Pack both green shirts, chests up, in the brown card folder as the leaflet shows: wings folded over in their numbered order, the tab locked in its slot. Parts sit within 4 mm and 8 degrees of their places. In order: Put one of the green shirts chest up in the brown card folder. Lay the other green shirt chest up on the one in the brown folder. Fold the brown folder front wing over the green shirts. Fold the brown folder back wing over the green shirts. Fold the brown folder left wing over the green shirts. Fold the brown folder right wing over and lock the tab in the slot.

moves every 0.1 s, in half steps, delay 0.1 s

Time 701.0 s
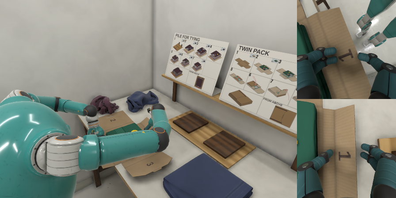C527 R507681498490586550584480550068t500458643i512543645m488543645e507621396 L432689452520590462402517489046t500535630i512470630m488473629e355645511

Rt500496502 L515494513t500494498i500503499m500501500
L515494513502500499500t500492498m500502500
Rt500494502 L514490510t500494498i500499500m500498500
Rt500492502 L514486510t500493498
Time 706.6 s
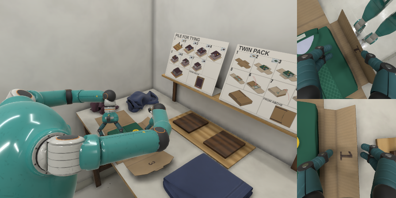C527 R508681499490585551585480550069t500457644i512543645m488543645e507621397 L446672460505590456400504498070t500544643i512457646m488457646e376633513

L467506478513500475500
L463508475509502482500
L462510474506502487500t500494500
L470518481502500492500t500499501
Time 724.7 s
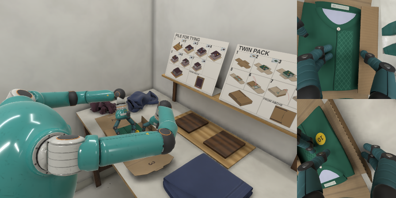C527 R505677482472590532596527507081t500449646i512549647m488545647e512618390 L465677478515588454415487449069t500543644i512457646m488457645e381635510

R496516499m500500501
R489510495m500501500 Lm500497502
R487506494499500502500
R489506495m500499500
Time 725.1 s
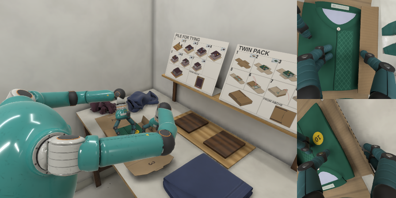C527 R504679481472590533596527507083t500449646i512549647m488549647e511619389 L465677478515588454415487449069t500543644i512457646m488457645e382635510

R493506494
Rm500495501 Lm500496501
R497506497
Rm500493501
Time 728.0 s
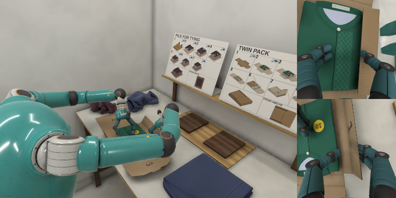C527 R510677479466587535590519540033t500478642i512528645m488528645e512619387 L464677477513587453415485449070t500543644i512457646m488456645e382634510

R509512505503490497500t500509496i500491495m500492496 Lt500499500m500492501
R501510504501498496500t500502498i500497497m500498497 Lt500501500
R499510504501500496500t500504498i500496498m500497498 Lt500501500
R497510503t500497501i500502500m500502500 Lm500493501
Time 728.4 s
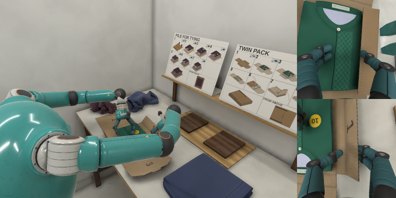C527 R512679480466587535586514549023t500483640i512523642m488522642e511621389 L464677477513587453415485449070t500543644i512457646m488455645e382634510

R499508504501502498500t500502496i500497497m500498497
R501506504501500496500t500497499i500501499m500501499
R501504502503500497500t500503497i500497498m500498498 Lm500494502
Rt500497500i500502499m500502500
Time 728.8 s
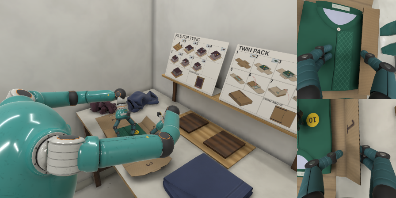C527 R512681481468588536586512549023t500482638i512522640m488522640e511621389 L464677477513587453415485449070t500544644i512457646m488456645e382634510

R502500501501500498500t500503497i500498497m500498498 Lt500499500
R499500502501500496500t500497500i500502499m500502499
Rt500502498i500498498m500498498 Lt500499500
R502502501501500498500t500502499i500497499 Lm500494502
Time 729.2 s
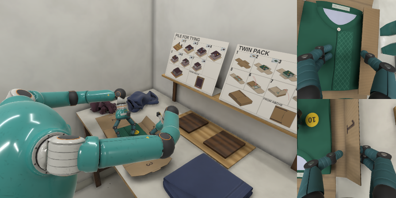C527 R512681481470588537587509549023t500482636i512522638m488521638e511621388 L464677477513587453415485449070t500544644i512457646m488456645e382634510

R502500501t500504497i500496498m500497498 Lm500495502
Rt500500496i500493488m500494488
Rt500507486i500488486m500489486 Lm500495501
Rt500507487
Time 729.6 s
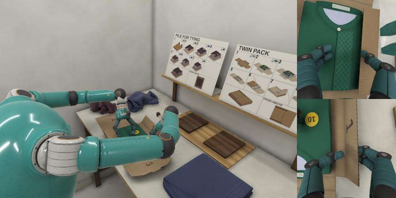C527 R512681480470588537587509549014t500485632i512518632m488516632e511621388 L464677477513587453415485449070t500544644i512457646m488456645e382634510

Rt500496500i500500501m500502502
Lm500496501
Rt500494507i500505506
Rt500499502i500501502m500501502
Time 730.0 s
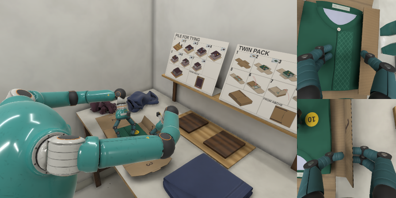C527 R512681480470588537587509549014t500484629i512515630m488515630e511621388 L464677477513587453415485449070t500544644i512457646m488456645e382634510

R500502500t500505498i500497499m500497499 Lt500498500
Rt500509495i500492496m500493497
Rt500513491i500488493m500489494
Rt500513492i500488493m500489494 Lm500497502
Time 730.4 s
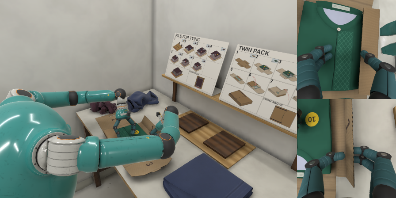C527 R512681480470588537587509549009t500488628i512515630m488513629e511621387 L464677477513587453415485449070t500544644i512457646m488456645e382634510

Rt500510495i500489495m500490496
Rt500507498i500492497m500493498
Rt500504499i500494498m500496499
R501502502t500509495i500491495m500492496
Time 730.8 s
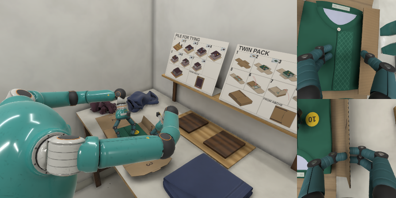C527 R511681480470588537587509549000t500493625i512510629m488508628e511621387 L464677477513587453415485449070t500544644i512457646m488456645e382634510

Rt500510494i500490494m500491495 Lm500498502
Rt500512493i500488493m500489494
hold
Ri500487493
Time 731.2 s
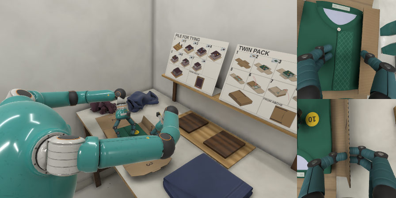C527 R511681480470588537587509549000t500494626i512509629m488508629e511621387 L464677477513587453415485449070t500544644i512457646m488456645e382634510

Lt500498500
Rt500512492 Lm500498502
hold
hold
R498498501507500491500 Lm500499502
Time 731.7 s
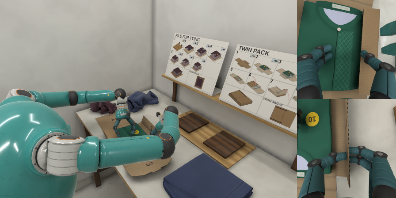C527 R511681480470588537587509549000t500494626i512509630m488508629e512621387 L464677477513587453415485449070t500544644i512457646m488456645e382634510

R494494500511500482500
R492492498512498480500
R492490498512498480500
R490488497515498475500t500513492m500488493
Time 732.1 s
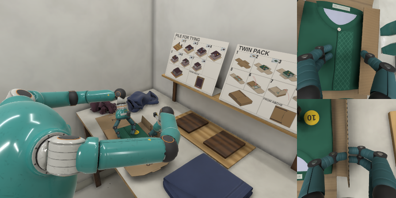C527 R511680479479588542587497549000t500494626i512509630m488508629e514620382 L465677477513587453415485449070t500544644i512457646m488457645e382634510

R487484496518498472500 Lt500497500m500498501
R485482496515500475500 Lm500498501
R487482496511500482500t500514490i500487492m500487492
R487484496510498486500 Lt500498500
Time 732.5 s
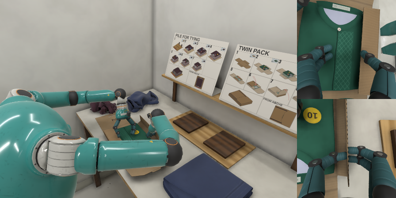C527 R509677478496586551585476547000t500494627i512509630m488508630e516618375 L465677478513587453415485449069t500543644i512457646m488457645e382634510

R485484496510498488500
R483486495508500486500
R483488495509500484500
R481490495512498480500
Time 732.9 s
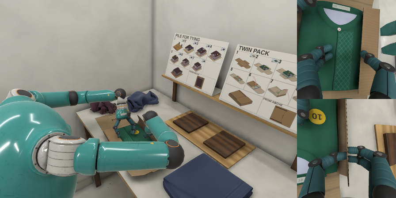C527 R506675477505582556581464545000t500494627i512508631m488508630e517617372 L465677478513587453415485449069t500543644i512457646m488457645e382634510

R479490494514498481500e501504488
R487492496510498488500
R494492500504498495500 Lt500499500
hold
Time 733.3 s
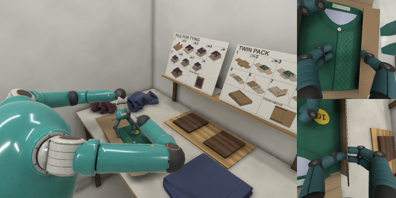C527 R503674475515576563576450542000t500494628i512508631m488508630e517618369 L465677478513587453415485449069t500543644i512457646m488457645e382634510

hold
R500498506497500503500t500508495i500493496m500493496
R504502507493500510500t500500499i500499500m500499500 Lm500497502
R507504510490502520500t500498500i500501500m500501500
R511504512488506526500t500497500i500503500m500503500
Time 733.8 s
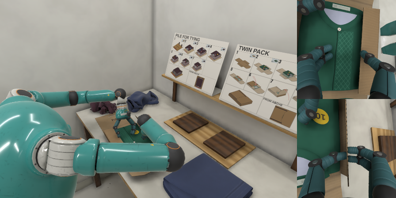C527 R503674475513578561577454543000t500494628i512509631m488508630e517617370 L465677478513587453415485449069t500543644i512457646m488457645e382634510

R515506515485510529500t500496500i500504499m500504499
R518510516485514531500t500491500i500508499m500508499
R522510517485514529500t500483501i500515499m500516499
R522512517486514527500t500478503i500521503m500524502 Lt500500501
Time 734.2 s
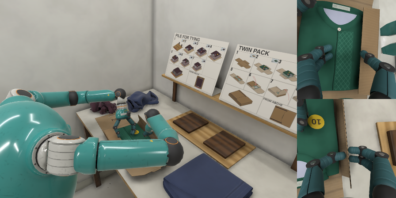C527 R506675478499585553588476541007t500489628i512513631m488513630e516616375 L464677478513587453415485449069t500543644i512457646m488457645e382634510

R521512514486514527500t500479509i500526514m500531514 Lt500501500
R515514513484514529500t500479516i500521516m500521516
R508516509484514527500m500511512
R501518504484514527500
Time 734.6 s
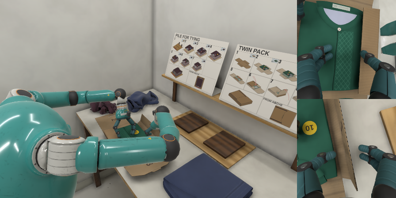C527 R509678481485588545595500532061t500464637i512540642m488543642e514618382 L465677478513587453415485449069t500544644i512457646m488457645e382634510

R496516501483514524500 Lm500496502
R492516500483512522500
R490516499485514516500t500500499
R488516497486512513500t500499500m500499501 Lt500499500
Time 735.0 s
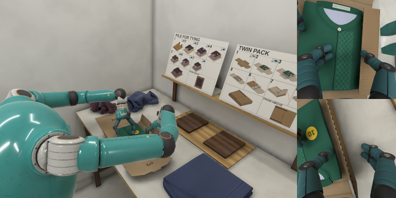C527 R508680481473589537595519523072t500456645i512544647m488545646e511620388 L464677478513587453415485449070t500544644i512457646m488458645e382634510

R488516492491508510500m500497501
R487512488
R491500487m500495502
R496488491m500495502
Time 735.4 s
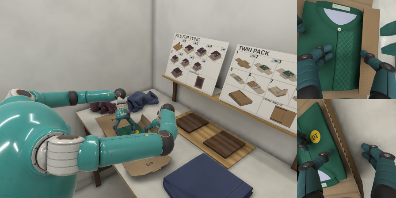C527 R506680481469589534595527515074t500455645i512544647m488547646e511620389 L464677478513587453415485449069t500544644i512457646m488457645e382634510

R499484496m500496501
Rm500499500
Rm500501499 Lm500495501
hold
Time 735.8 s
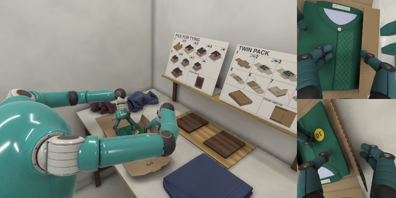C527 R505677479468589533595529514071t500455645i512544647m488542647e512619388 L464677478513587453415485449069t500544644i512457646m488457645e382634510

R499502502
R491506502m500501500
R481510501500498500500
R478502496
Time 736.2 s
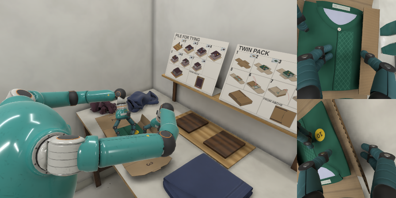C527 R504678480468589533595529514072t500455645i512544647m488543646e512619388 L464677477513587453415485449069t500544644i512457646m488457645e382634510

R481490493
R486486492
R484488491
R484492489m500497500 Lm500495502
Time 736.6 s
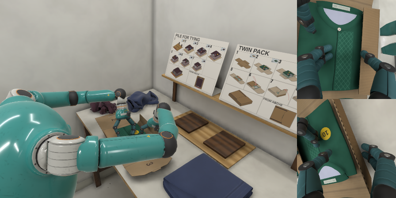C527 R500676478468589533595528515074t500455645i512544647m488547647e513618386 L464677478512587453415485449069t500544644i512457646m488457645e382634510

R484496489
R482500491m500494500
R482502491m500493500 Lm500494502
R488502492m500491500
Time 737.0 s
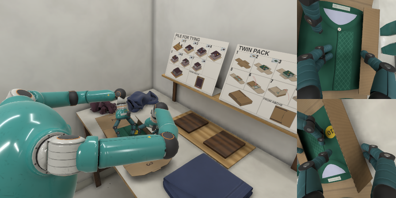C527 R496675476468589533595528515075t500455645i512544647m488550646e514617383 L464677478513587453415485449070t500544644i512457646m488458645e382634510

Rm500489500
Rm500488500
Rm500488500
Rm500488500
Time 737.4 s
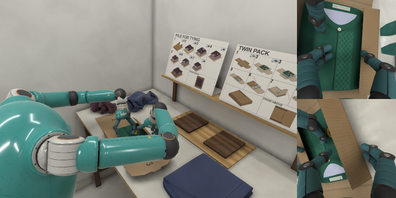C527 R495674475468589533595528515074t500455645i512544647m488548646e514617383 L464677478513587453415485449070t500544644i512457646m488458645e382634510

Rm500488500
Rm500488499 Lm500493502
Rm500488499
hold
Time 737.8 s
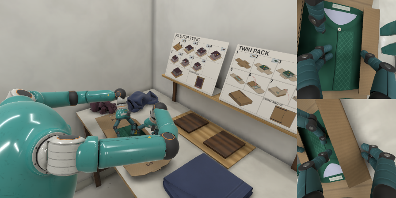C527 R496675475468589533595528515073t500455645i512544647m488545646e514617383 L464677478513587453415485449070t500544644i512457646m488458645e382634510

Lt500498501
Lm500493501
Rm500490500
R491504495 Lt500499500
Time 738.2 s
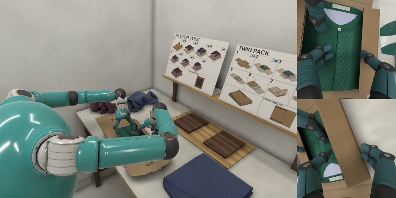C527 R496675475468589533595528515072t500455645i512544647m488544646e514617383 L464677478513587453415485449069t500543645i512457646m488457645e382634510

R483504493m500490500 Lm500493501
R487504494
R495502496t500497500i500503499m500493500
R506496502499496504500i500503500m500493500
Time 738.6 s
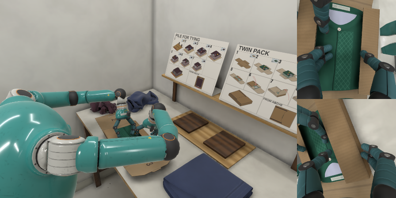C527 R494675474469589533595528515073t500455645i512544647m488544646e514617382 L464677477512587453415485449069t500543645i512457646m488457645e382634510

R513488504501492504500t500496500i500504500m500495501
R508482500503488503500t500495500i500505500m500499501
R498482493503486503500t500497500i500503500 Lt500500499m500493502
R490480485505482504500t500494500i500507500m500506500
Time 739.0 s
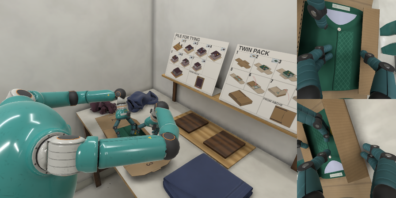C527 R495671474465588532593529522080t500450645i512549647m488545647e514617382 L464677477512587453415485449069t500543645i512457646m488457645e382634510

R485478479505480504500t500498500i500502500m500503500
R482476476505478504500t500492500i500508500m500510500
R478478475505478505500t500498500i500502500m500504500
R482488476503480505500t500490500i500510500m500512499
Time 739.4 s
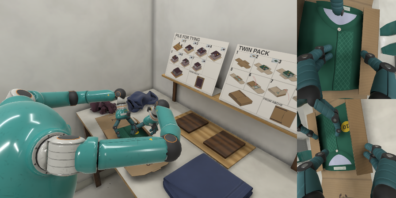C527 R491666469458586530587530538093t500444646i512554647m488554647e516616379 L464677477513587453415485449070t500544644i512457646m488457645e382634510

R483500479503484505500t500498500i500502500m500504499
R482508482500490506500t500490500i500510500m500512499
R481512486t500498500i500502500m500503500
R482514491t500490500i500510500m500510500 Lt500500501
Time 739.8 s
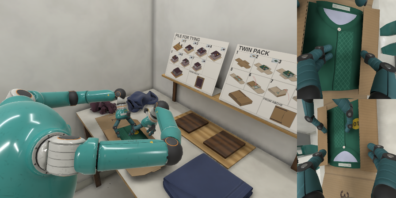C527 R487666465452584527582532547109t500437646i512562647m488566646e516617375 L464677477513587453415485449070t500544644i512457646m488457645e382634510

R484514491499500504500t500498500i500503500m500503500
R488512492t500493500i500510499m500509499
R491512495497502503500t500494500
Rm500505500 Lm500492501
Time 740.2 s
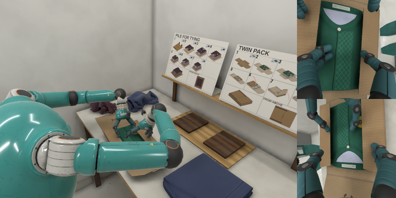C527 R483668463451583527582533547124t500431646i512570647m488575645e516618374 L464677477513587453415485449070t500544644i512457646m488457645e382634510

R500506500
Rt500499500m500500501
Rm500498501
Rm500497501 Lm500493501
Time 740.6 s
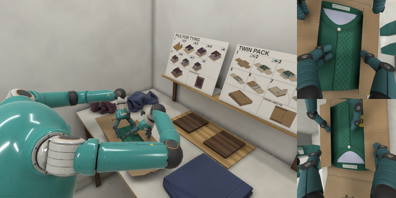C527 R483668462451583526582533547126t500426646i512573646m488578646e516618373 L464677477512587453415485449070t500544644i512457646m488457645e382634510

R502506501500500500500m500497501
R499510498505500491500m500496501
R493516496509500482500m500496501e507488483
R491520495513500477500m500496501
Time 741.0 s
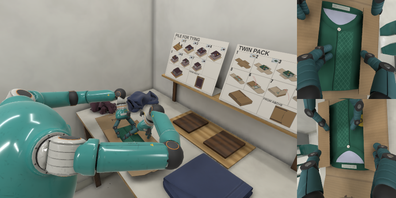C527 R483669462456585529583527548126t500426646i512573646m488576646e517618372 L464677477512587453415484449070t500544644i512457646m488457645e382634510

R491520495515500475500m500495501
R492518498515500477500m500495501 Lt500500499
R492516498512500480500m500495501 Lm500493502
R494514498511500484500
